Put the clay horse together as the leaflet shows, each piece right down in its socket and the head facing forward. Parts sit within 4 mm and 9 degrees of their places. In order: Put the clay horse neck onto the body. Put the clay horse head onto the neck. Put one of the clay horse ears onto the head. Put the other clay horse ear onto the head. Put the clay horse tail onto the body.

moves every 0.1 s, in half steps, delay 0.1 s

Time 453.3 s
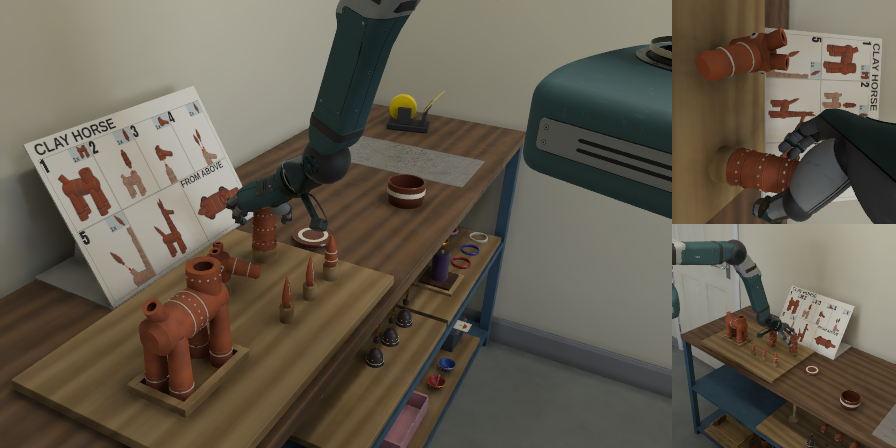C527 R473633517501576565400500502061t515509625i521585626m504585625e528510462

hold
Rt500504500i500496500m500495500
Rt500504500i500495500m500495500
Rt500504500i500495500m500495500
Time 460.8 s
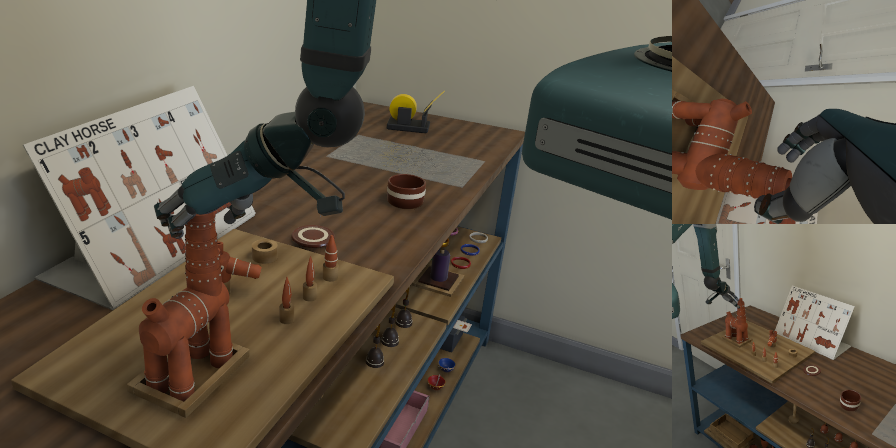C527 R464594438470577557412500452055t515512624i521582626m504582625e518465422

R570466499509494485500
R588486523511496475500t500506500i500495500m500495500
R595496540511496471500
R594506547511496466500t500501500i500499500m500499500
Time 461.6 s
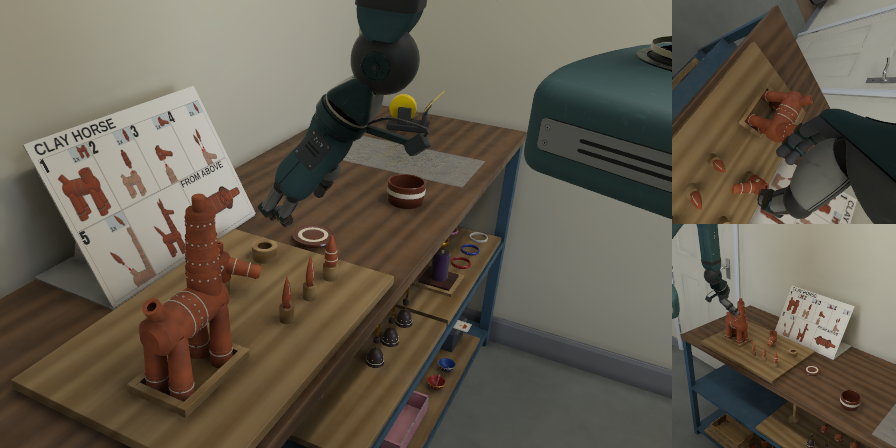C527 R494594451494576565428542445044t515518624i521577625m504577625e529452429

R458576566500478461500
R444574556498478468500i500501500
R440574552496478471500
R439574550494478472500
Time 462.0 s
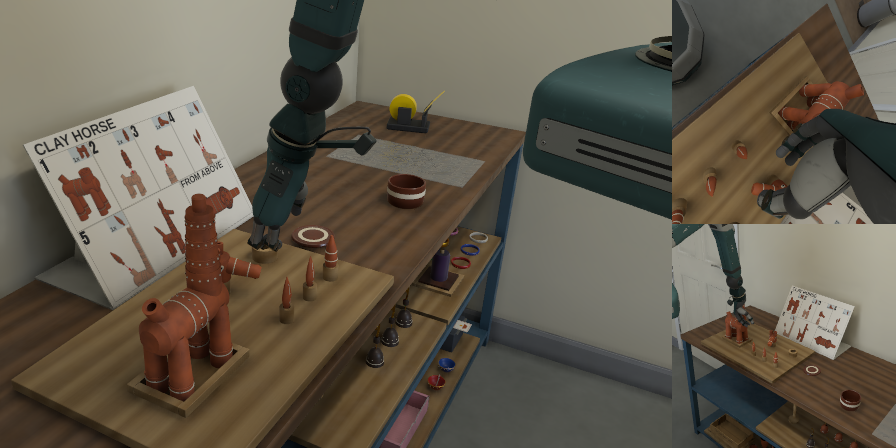C527 R485610465505576564452558434043t515517624i521576625m504576625e523467438

R437574549493476475500
R437572549493476475500
R440568547492478477500
R449558541492480482500
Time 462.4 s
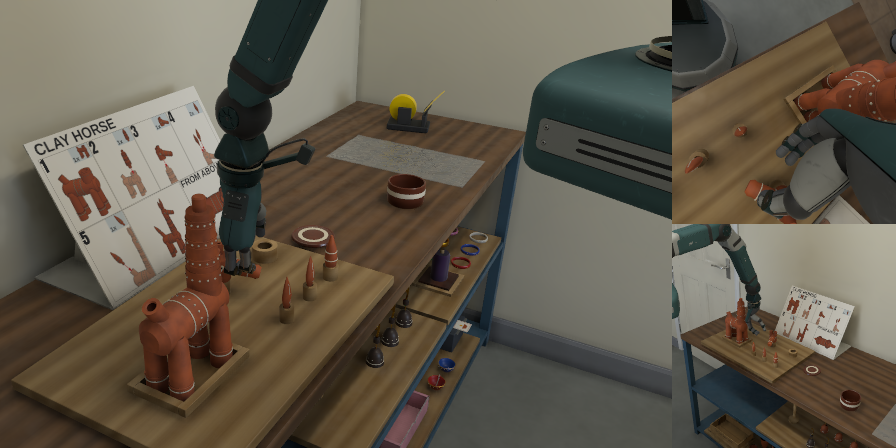C527 R472626475510579561477561425044t515517624i521576625m504576625e516491443

R470534525495488489500
R489510509
hold
hold
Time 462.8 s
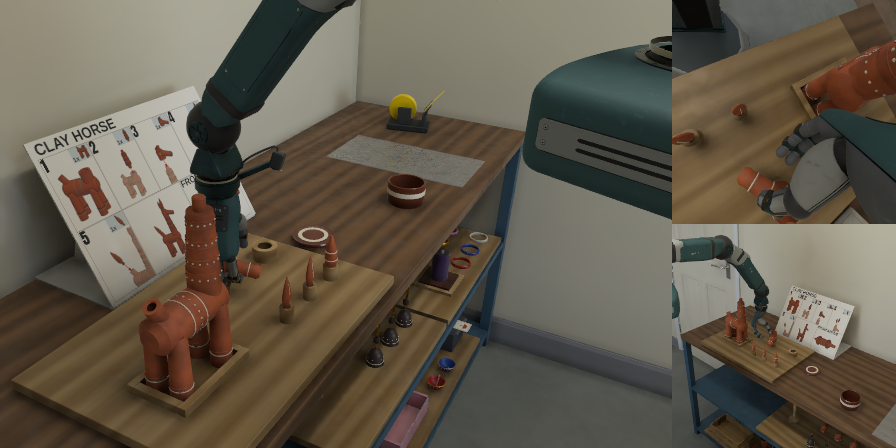C527 R467633479511580559487560421044t515517624i521576625m504576625e516509444

hold
hold
R498498501
hold
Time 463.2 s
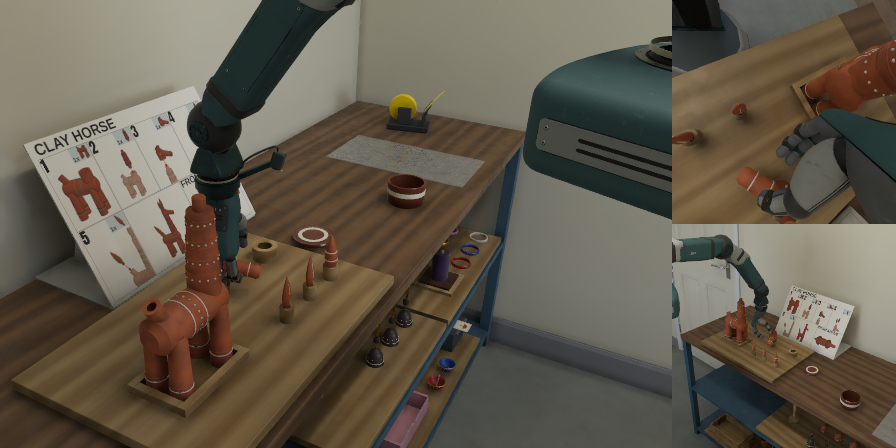C527 R467632480511580559486560421044t515517624i521576625m504576625e516509444

hold
hold
R503516512500502500500
R504530522500504500500
R505534524500504500500
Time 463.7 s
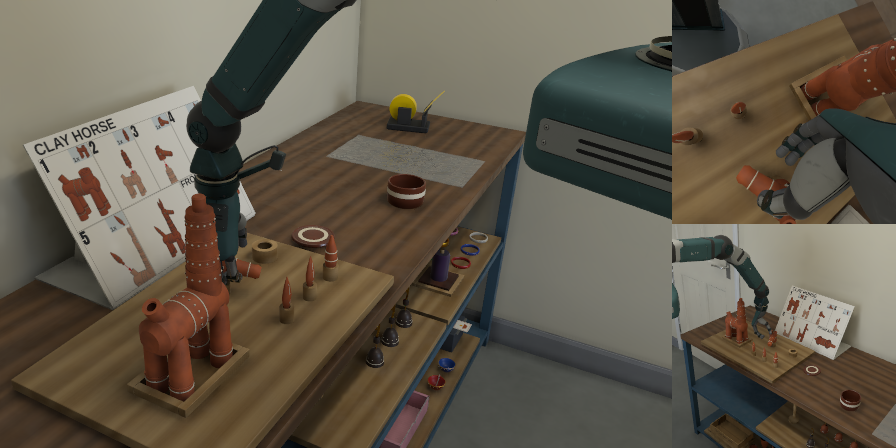C527 R467633480511580559486560421044t515517624i521576625m504576625e516511445

R503528521
R504524518501502502500
R505520515501504502500
R504512509
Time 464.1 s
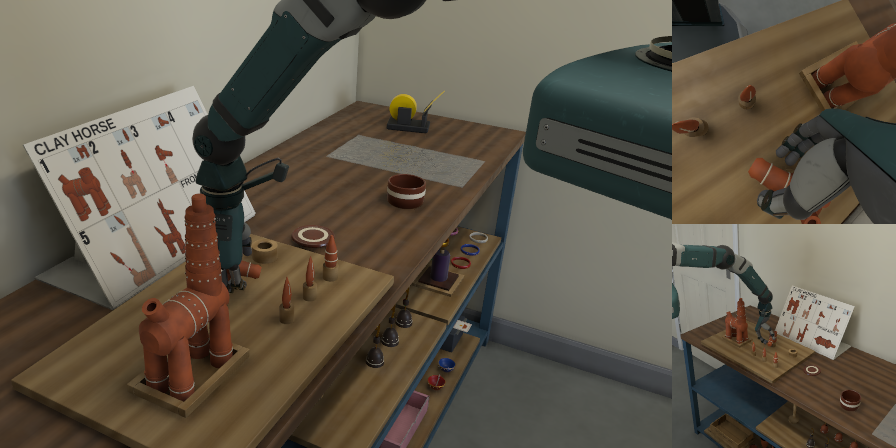C527 R468640485512580559484560422044t515517624i521576625m504576625e518519447

R499502503500500500500
R500500500
Rt500505500i500495500m500495500
hold
